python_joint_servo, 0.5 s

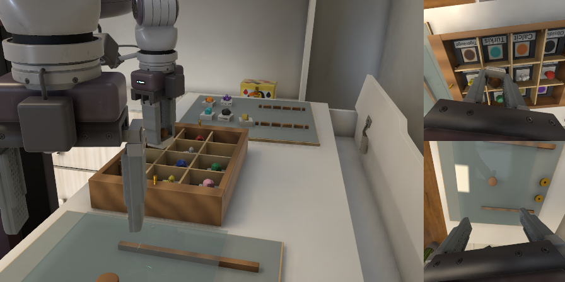R joints 46 45 19 94 0 21 28, 341 -480 172, 0 0 -100, 96 27 0, 94. L joints -53 32 63 64 -2 21 38, 284 -101 105, 1 1 -100, 28 96 2, 35. Torso joints 821. Base. Camera 519 -747 361, -19 91 -37, 98 22 2
right.servo_j([0.803, 0.782, 0.337, 1.644, 0.005, 0.373, 0.489])
right.gripper.move(0.094)
left.servo_j([-0.920, 0.555, 1.107, 1.123, -0.037, 0.362, 0.666])
left.gripper.move(0.035)
torso.move(0.821)
base.move(0.000, 0.000, 0.000)

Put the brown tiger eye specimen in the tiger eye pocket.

right.servo_j([0.802, 0.793, 0.314, 1.660, 0.005, 0.370, 0.491])
left.servo_j([-1.066, 0.685, 1.064, 0.967, 0.002, 0.424, 1.049])
left.gripper.move(0.025)
